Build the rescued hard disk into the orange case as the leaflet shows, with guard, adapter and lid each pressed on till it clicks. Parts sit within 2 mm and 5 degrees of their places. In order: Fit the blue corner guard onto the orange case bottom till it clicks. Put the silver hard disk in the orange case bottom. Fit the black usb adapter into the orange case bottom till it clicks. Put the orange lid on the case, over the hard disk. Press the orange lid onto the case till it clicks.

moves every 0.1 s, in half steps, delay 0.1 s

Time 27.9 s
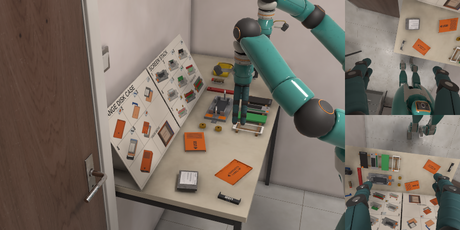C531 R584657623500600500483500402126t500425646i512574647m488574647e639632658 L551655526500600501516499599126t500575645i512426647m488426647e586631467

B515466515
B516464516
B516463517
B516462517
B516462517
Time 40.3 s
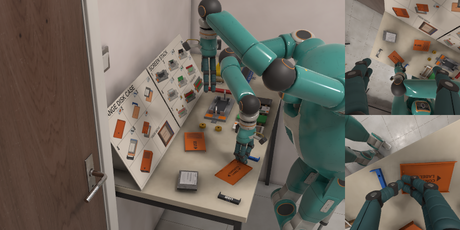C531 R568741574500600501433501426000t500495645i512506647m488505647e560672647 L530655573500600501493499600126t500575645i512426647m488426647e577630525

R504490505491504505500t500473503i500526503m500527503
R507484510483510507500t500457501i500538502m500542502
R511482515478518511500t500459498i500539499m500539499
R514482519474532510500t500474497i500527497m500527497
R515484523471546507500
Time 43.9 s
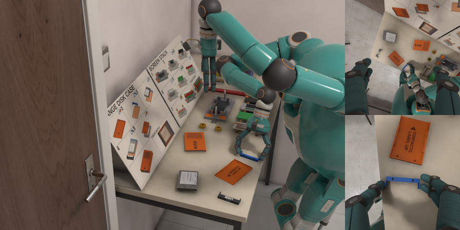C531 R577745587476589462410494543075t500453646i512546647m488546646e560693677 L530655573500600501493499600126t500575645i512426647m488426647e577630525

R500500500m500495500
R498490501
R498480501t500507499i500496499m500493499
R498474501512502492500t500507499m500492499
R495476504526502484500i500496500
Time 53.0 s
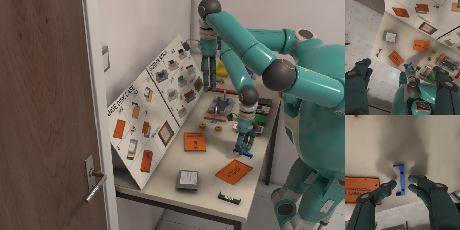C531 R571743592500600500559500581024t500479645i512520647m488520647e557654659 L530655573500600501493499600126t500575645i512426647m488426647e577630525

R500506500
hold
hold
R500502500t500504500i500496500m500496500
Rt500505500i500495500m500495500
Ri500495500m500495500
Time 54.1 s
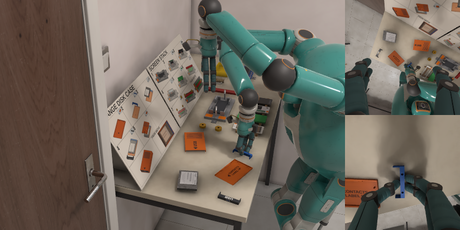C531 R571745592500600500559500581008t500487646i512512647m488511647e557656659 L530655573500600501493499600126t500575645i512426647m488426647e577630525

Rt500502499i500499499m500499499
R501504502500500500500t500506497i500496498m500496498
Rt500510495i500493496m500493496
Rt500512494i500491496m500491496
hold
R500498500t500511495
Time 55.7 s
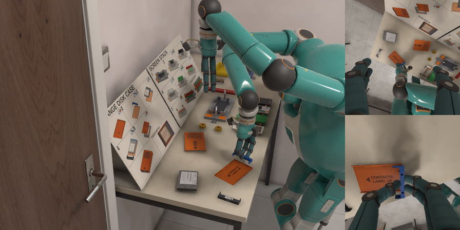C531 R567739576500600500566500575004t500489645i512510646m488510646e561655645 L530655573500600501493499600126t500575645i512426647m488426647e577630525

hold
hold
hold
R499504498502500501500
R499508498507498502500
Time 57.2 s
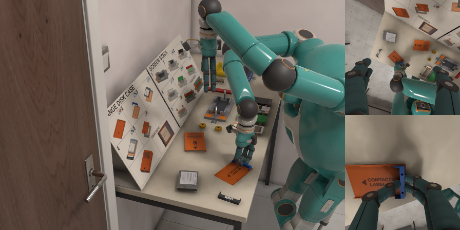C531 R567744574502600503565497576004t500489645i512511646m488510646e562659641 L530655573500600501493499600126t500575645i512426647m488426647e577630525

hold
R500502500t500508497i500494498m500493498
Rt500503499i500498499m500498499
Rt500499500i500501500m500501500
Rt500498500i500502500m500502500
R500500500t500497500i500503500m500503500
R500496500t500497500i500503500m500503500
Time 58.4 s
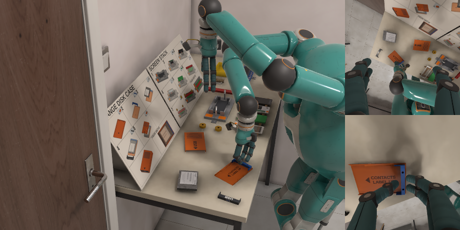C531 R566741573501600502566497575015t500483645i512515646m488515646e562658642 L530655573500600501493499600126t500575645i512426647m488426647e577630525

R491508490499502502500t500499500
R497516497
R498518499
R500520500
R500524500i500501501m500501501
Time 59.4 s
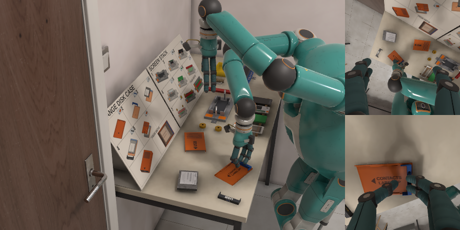C531 R564742571501600501567499574016t500482645i512515645m488515645e562659640 L530655573500600501493499600126t500575645i512426647m488426647e577630525

R500508500i500503503 L496512493500508500500t500488500i500512500m500512500e504498493
R501494502i500503503m500504503 L493530490500518500500t500488500i500512500m500512500e509500483
R501484504498500501500i500504503m500504503 L490552482500534500500t500490500i500511500m500511500e513498475
R502476508 L489572476500546500500t500493500i500511500m500511500e515504468
R503474516498498501500i500499499m500499499 L485590473500556500500t500494500i500511500m500511500e508526464
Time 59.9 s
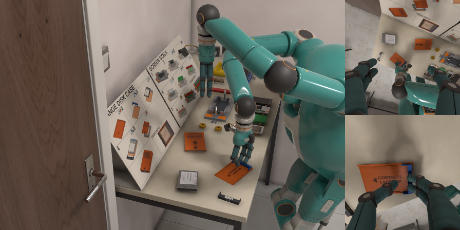C531 R564741571501600501567499574018t500482645i512517648m488518648e562658641 L529660572500600501503499600109t500564646i512438647m488438647e579630522

R506474525500494500500m500497498 L482600470500562500500t500495500i500504500m500504500e498546465
R506474532500488500500i500498498e492472530 L480606469500564500500t500494500i500504500m500504500e494554468
R507468536500482500500 L480600470502564499500t500499500i500503500m500503500
R510466539500478500500 L482600470500564500500t500485501i500516500m500516500
R510466541502476499500 L484604469500564500500t500497500i500501500m500501500
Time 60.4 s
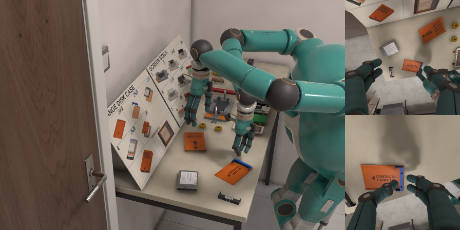C531 R566733578500600499561501579017t500482645i512517647m488516647e560651649 L523688563500600501560500580088t500554646i512449647m488449647e579642513

R507466538502476499500 L482602470500564500500t500491500i500506500m500506500
R507468536502476499500 L480602470500564500500t500504499i500494500m500494500
R507472531499478498500 L480602470500564500500
R506476527499482498500 L482600470500564500500
R505482524502486499500 L483592472500558500500
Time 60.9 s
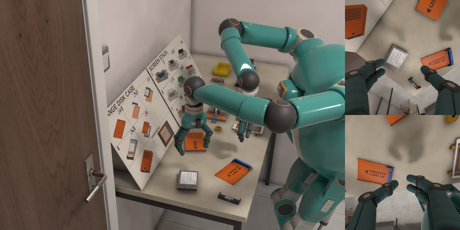C531 R568724588500600499542501591017t500482645i512517647m488516647e559645659 L518716555500600500595500531080t500549646i512453647m488453647e578657509

R503486518502488499500 L486580475500550500500
R504490511500492500500 L490560482500538500500
R502492508500494500500 L493538490501524502500
R501496504 L496518495501512502500
L499506498500504500500
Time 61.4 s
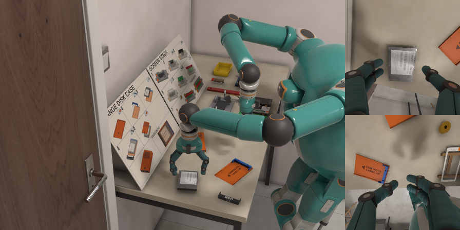C531 R569720592500600500532500595017t500482645i512517647m488516647e559643663 L515735549500600500600500490083t500551646i512451647m488451647e577667508

hold
hold
L498512492500498500500
L498524486500496500500
L498530488
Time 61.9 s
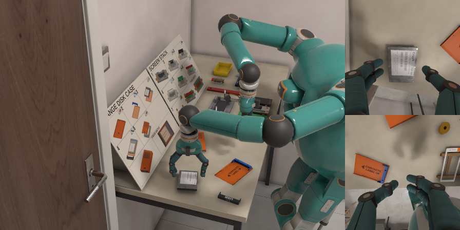C531 R569720592500600500532500595017t500482645i512517647m488516647e559643664 L515737548500600500599500489083t500551646i512451647m488451647e577668508

L499526496
L500516500
hold
hold
Lt500494500i500503500m500503500
Lt500486500i500511500m500511500
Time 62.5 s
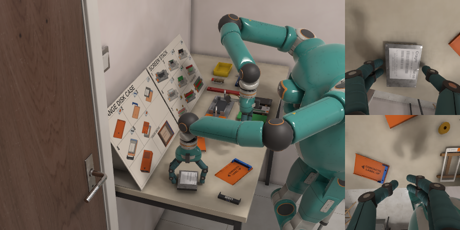C531 R569720592500600500532500595017t500482645i512517647m488516647e559643663 L514742547500600500600500490083t500551646i512451647m488451647e577670508

hold
Lt500501500i500499500m500499500
Lt500501499i500500499m500500499
Lt500495499i500504499m500504499
Lt500486498i500512499m500512499
L500498500
L500490500t500486498i500513499m500513499
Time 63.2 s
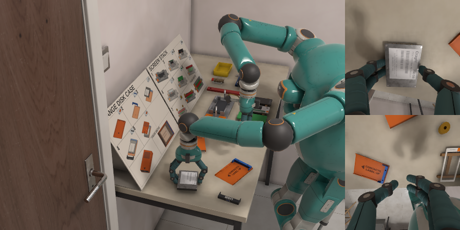C531 R569720592500600500532500595017t500482645i512517647m488516647e559643663 L514742547500600500600500490067t500542645i512458647m488458647e577670508

L505476503500498500500
L514460504500496500500
L534444508500490500500t500485498i500511499m500511499
L554434513500484500500
L559434513500480500500
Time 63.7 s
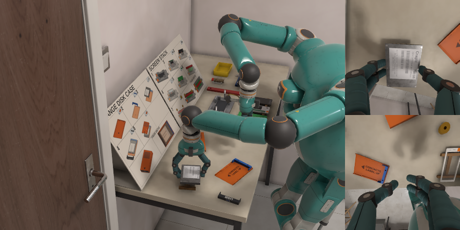C531 R569720592500600500532500595017t500482645i512517647m488516647e559643663 L518734548500600500600500494066t500542645i512459647m488459647e579666505

L552440513500478500500
L539454511499482498500
L525470507499490498500
L511486503
L504496501500498500500
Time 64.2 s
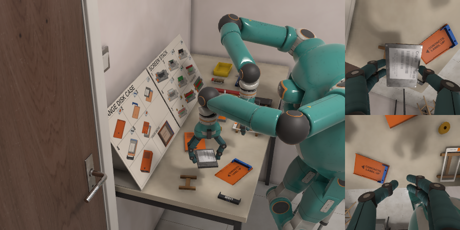C531 R569720592500600500532500595017t500482645i512517647m488516647e559643664 L530720551500600500599500510066t500542645i512459647m488459647e585658499

L500500500
hold
B500500499
B497504492
B491511478
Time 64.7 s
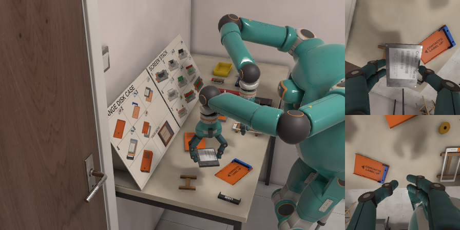C531 R569720592500600500532500595017t500482645i512517647m488516647e559643664 L531720551499600500599501511066t500542645i512459647m488459647e585658499

B485519461
B480525448
B476530438
B475533432
B475534431
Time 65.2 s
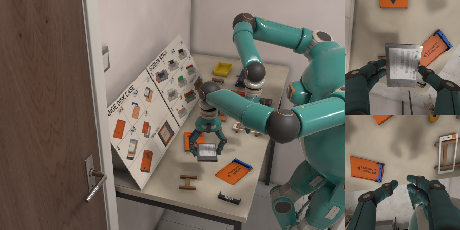C531 R576720595500600500546500589017t500482645i512517647m488516647e577643667 L531720560500600500600500495066t500542645i512459647m488459647e577658501

B476533434
B478529441
B482523451
B486517465
B492509480
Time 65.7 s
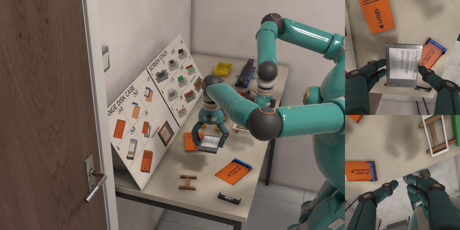C531 R586720596500600500566500575017t500482645i512517647m488516647e604643666 L535720572499600500596501472066t500542645i512459647m488459647e565658505

hold
hold
hold
hold
hold
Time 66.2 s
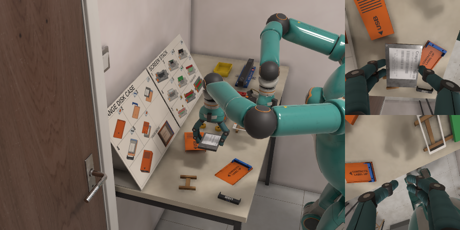C531 R588720597500600500569500573017t500482645i512517647m488516647e608643666 L535720575499600500595500469066t500542645i512459647m488459647e563658506

hold
hold
L504502499500484500500
L509506495500464500500
L514512491500440500500
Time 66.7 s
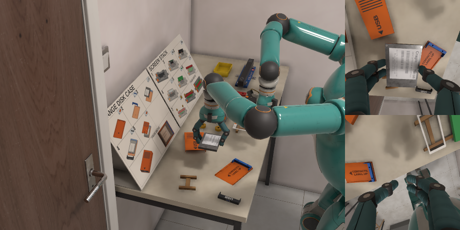C531 R588720597500600500569500573017t500482645i512517647m488516647e608643666 L536720575499600500596500473066t500542645i512459647m488459647e564658505

L518516490500420500500
L522518489500410500500
L524518489500406500500
L524520489500404500500e506498486
L523520487500404500500
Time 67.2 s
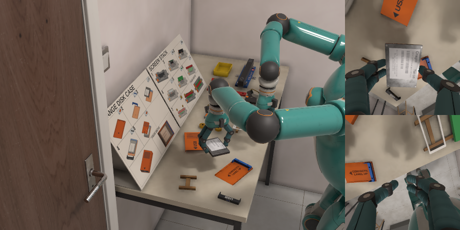C531 R588720597500600500568500573017t500482645i512517647m488516647e608643666 L541724572500600500590500544066t500542645i512459647m488459647e565659502

L524518489500404500500
L524520489500404500500
L523520487500404500500
L525522486500402500500
L528524487498402501500e506500486
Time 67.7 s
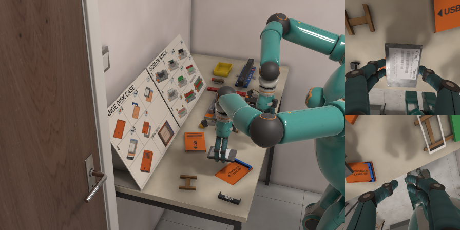C531 R588720597500600500569500573017t500482645i512517647m488516647e608643666 L547730569500600500520500598066t500542645i512459647m488459647e567660497

L529522487498404501500e507498488
L529524485500410500500e508504485
L531526484500418500500
L529524485500440500500
L520516490500464500500
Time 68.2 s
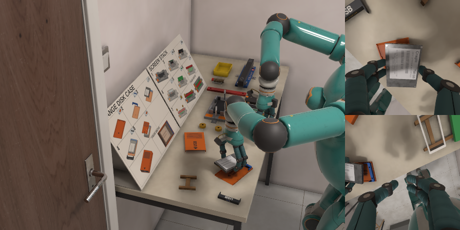C531 R588720597500600500569500573017t500482645i512517647m488516647e608643666 L555737565500600500439500579066t500542645i512459647m488459647e568661493

L513510494500482500500
hold
hold
hold
L496506501
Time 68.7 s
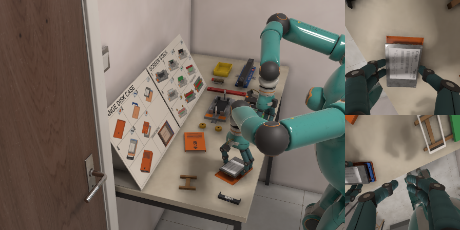C531 R588720597500600500568500573017t500482645i512517647m488516647e608643666 L558740563499600500426500567066t500542645i512459647m488459647e569662491

L495510504
L499512502
L500510500
L500508500
L500508500
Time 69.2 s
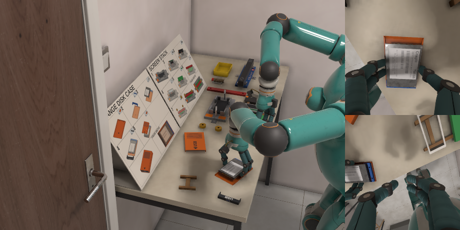C531 R588720597500600500569500573017t500482645i512517647m488516647e608643666 L557742563499600500426500567066t500542645i512459647m488459647e569664492

L500506500
L500504500
L500504500
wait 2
L500502500t500493500i500506500m500506500
Lt500499500i500500501m500500501
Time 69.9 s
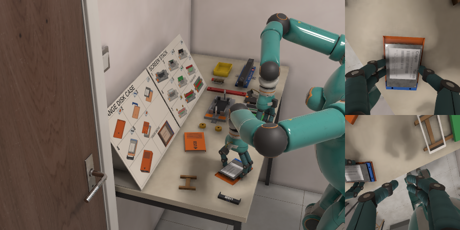C531 R588720597500600500569500573017t500482645i512517647m488516647e608643666 L557743563500600499426500567066t500542645i512459647m488459647e569664493

L500500500t500501500i500498500m500498500
Lt500502500i500497500m500497500
L500498500t500504500i500496500m500496500
L500492500t500506500i500494500m500495500
L500482500i500496500
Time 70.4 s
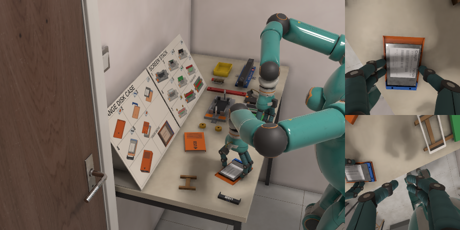C531 R588720597500600500568500573017t500482645i512517647m488516647e608643666 L557743563500600500426500567071t500545646i512456647m488456647e569664492

L500474500t500502500
L500472500
L500476500
L500486500
L500496500
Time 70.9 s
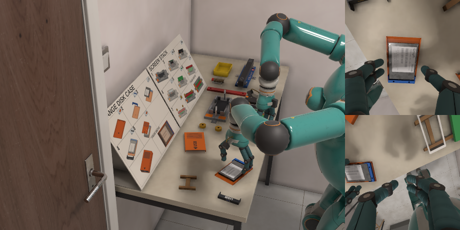C531 R588720597500600500568500573017t500482645i512517647m488516647e608643666 L557737563499600500426500567079t500549645i512452647m488452647e569661492

hold
hold
L497500490499512498500t500491500i500508500m500508500
L495500478499526498500t500487500i500511500m500511500
L493498462500546500500i500511500m500511500
L489496449502566499500t500489500i500512500m500512500
